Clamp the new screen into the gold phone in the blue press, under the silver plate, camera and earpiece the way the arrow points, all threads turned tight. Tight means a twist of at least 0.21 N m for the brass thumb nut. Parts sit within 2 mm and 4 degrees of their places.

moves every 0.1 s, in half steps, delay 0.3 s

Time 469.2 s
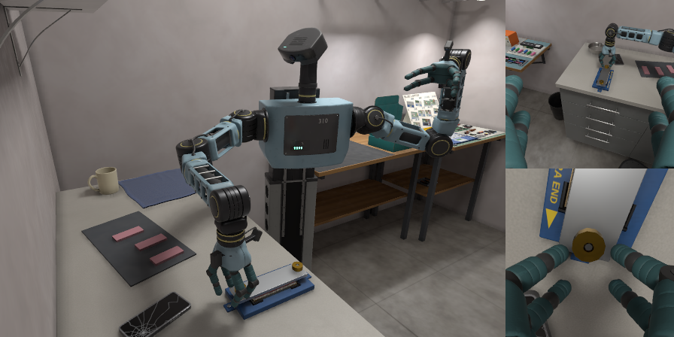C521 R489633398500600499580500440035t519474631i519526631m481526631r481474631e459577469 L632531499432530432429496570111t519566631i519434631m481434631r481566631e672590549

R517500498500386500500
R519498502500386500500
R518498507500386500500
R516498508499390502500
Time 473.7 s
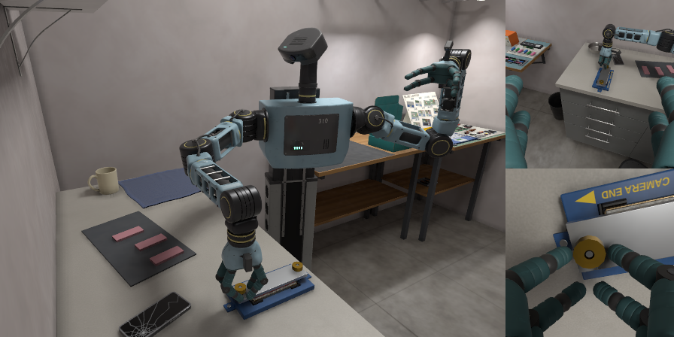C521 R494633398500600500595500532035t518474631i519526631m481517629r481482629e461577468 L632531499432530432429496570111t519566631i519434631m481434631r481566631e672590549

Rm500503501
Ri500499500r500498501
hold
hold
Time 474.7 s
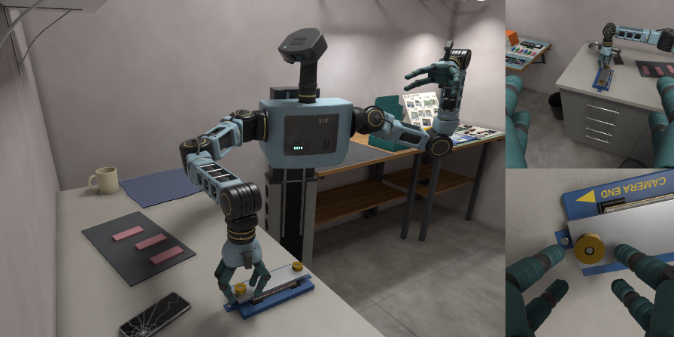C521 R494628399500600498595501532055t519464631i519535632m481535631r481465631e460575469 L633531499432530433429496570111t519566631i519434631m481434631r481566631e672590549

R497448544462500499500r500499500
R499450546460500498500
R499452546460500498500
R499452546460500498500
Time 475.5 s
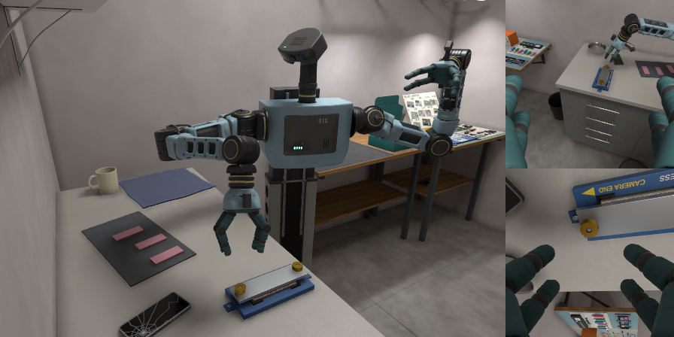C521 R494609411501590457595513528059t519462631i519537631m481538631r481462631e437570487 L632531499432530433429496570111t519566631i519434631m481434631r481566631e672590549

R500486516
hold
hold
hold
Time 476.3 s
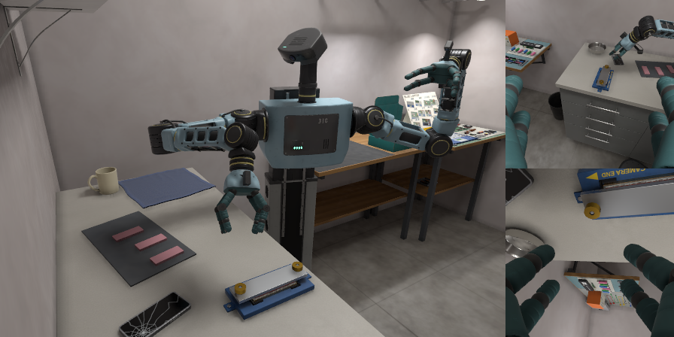C521 R494602416501581441595517526059t519462631i519537631m481538631r481462631e432570494 L632531499432530433429496570111t519566631i519434631m481434631r481566631e672590549

hold
hold
hold
hold
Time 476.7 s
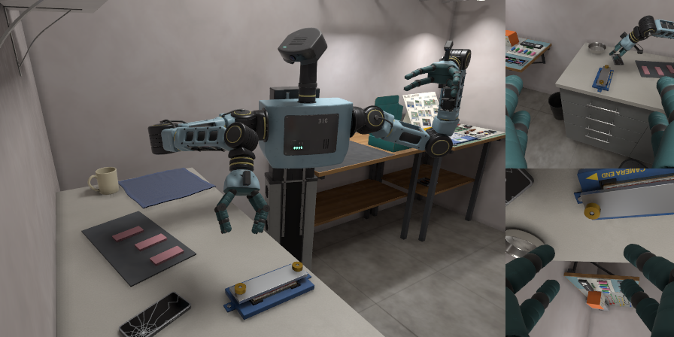C521 R494602416501581442595517526059t519462631i519537631m481538631r481462631e432570494 L632531499432530432429496570111t519566631i519434631m481434631r481566631e672590549

hold
hold
hold
hold
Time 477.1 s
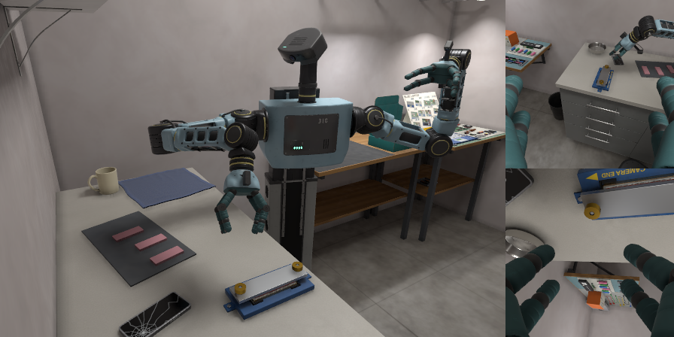C521 R494602416501581442595517526059t519462631i519537631m481538631r481462631e432570494 L632531499432530432429496570111t519566631i519434631m481434631r481566631e672590549

done
